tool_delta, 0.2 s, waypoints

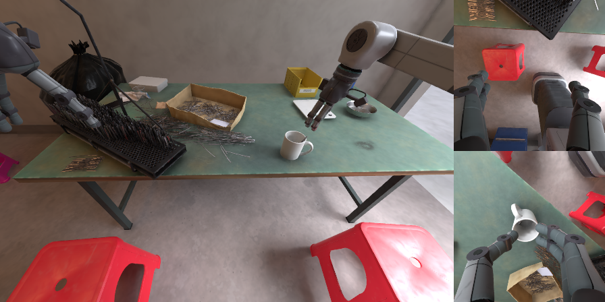R 300 304 468, -14 99 4, -74 -7 -67, 28, tips 0 -27 146, 12 18 147, -12 18 147. L -324 171 260, 0 100 0, 100 0 4, 126, tips 0 75 145, 12 -74 147, -12 -74 147. Camera 487, 1 68 73, 100 -1 0

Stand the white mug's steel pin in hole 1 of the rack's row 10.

R492482520500498495489t500505498i500494498m500494498 L500500500
